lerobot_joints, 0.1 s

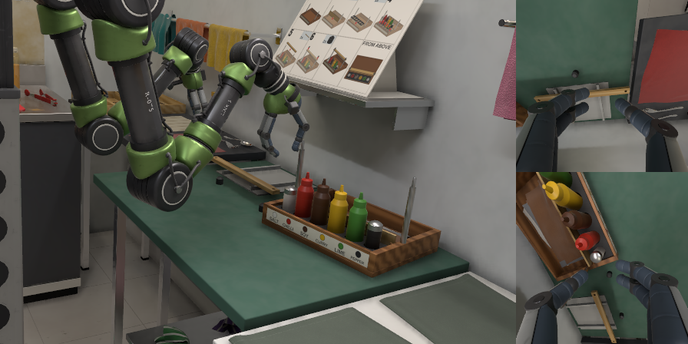R joints -17 11 131 -20 -95 -163, 525 -132 210, 18 -1 -98, -97 17 -18, 39, tips 0 -28 145, 12 28 146, -12 27 146. L joints 3 11 128 -40 -108 -121, 517 311 192, 27 0 -96, 17 98 5, 36, tips 0 27 146, 12 -26 147, -12 -26 147. Torso joints 608. Base. Camera -245 -1195 532, 53 80 -28, 85 -52 10
{"right_j1.pos": -17.0, "right_j2.pos": 11.4, "right_j3.pos": 131.0, "right_j4.pos": -19.6, "right_j5.pos": -94.8, "right_j6.pos": -163.1, "right_grip.pos": 31, "right_thumb_x.pos": 0.0, "right_thumb_y.pos": -28.4, "right_thumb_z.pos": 145.3, "right_index_x.pos": 11.5, "right_index_y.pos": 27.5, "right_index_z.pos": 146.4, "right_middle_x.pos": -11.5, "right_middle_y.pos": 27.4, "right_middle_z.pos": 146.4, "left_j1.pos": 3.1, "left_j2.pos": 11.1, "left_j3.pos": 128.1, "left_j4.pos": -40.2, "left_j5.pos": -107.6, "left_j6.pos": -121.0, "left_grip.pos": 29, "left_thumb_x.pos": 0.0, "left_thumb_y.pos": 27.4, "left_thumb_z.pos": 145.6, "left_index_x.pos": 11.5, "left_index_y.pos": -26.0, "left_index_z.pos": 146.7, "left_middle_x.pos": -11.5, "left_middle_y.pos": -26.1, "left_middle_z.pos": 146.6, "t1.pos": 608.4, "forward.pos": 0.0, "left.pos": 0.0, "turn_left.pos": 0.0}

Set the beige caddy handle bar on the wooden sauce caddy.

{"right_j1.pos": -24.4, "right_j2.pos": 13.0, "right_j3.pos": 125.9, "right_j4.pos": -21.0, "right_j5.pos": -94.9, "right_j6.pos": -158.2, "right_grip.pos": 31, "right_thumb_x.pos": 0.0, "right_thumb_y.pos": -27.9, "right_thumb_z.pos": 145.3, "right_index_x.pos": 11.5, "right_index_y.pos": 27.0, "right_index_z.pos": 146.4, "right_middle_x.pos": -11.5, "right_middle_y.pos": 27.4, "right_middle_z.pos": 146.4, "left_j1.pos": 3.2, "left_j2.pos": 11.1, "left_j3.pos": 128.1, "left_j4.pos": -40.2, "left_j5.pos": -107.6, "left_j6.pos": -121.0, "left_grip.pos": 29, "left_thumb_x.pos": 0.0, "left_thumb_y.pos": 27.5, "left_thumb_z.pos": 145.5, "left_index_x.pos": 11.5, "left_index_y.pos": -25.5, "left_index_z.pos": 146.7, "left_middle_x.pos": -11.5, "left_middle_y.pos": -26.5, "left_middle_z.pos": 146.6, "t1.pos": 608.4, "forward.pos": 0.0, "left.pos": 0.0, "turn_left.pos": 0.0}
